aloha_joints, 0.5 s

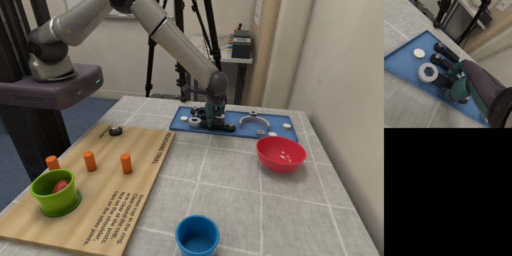R joints 8 63 14 72 32 52 -115, 600 114 32, 0 0 -100, -4 100 0, 22, tips 15 28 124, 23 65 125, 6 65 125, -10 40 60, -21 40 55. Torso joints 645. Base. Camera 664 -700 498, -14 84 -52, 98 17 1
[0.141, 1.106, 0.239, 1.263, 0.555, 0.912, -2.011, 0.23, 0.015, 0.028, 0.124, 0.023, 0.065, 0.125, 0.006, 0.065, 0.125, -0.010, 0.040, 0.060, -0.021, 0.040, 0.055, 0.645, 0.000, 0.000, 0.000]

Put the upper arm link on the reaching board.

[0.210, 0.817, 0.258, 1.489, 0.583, 0.931, -1.929, 0.07, 0.018, 0.059, 0.110, 0.021, 0.049, 0.119, 0.005, 0.050, 0.118, -0.010, 0.042, 0.056, -0.021, 0.041, 0.051, 0.645, 0.000, 0.000, 0.000]
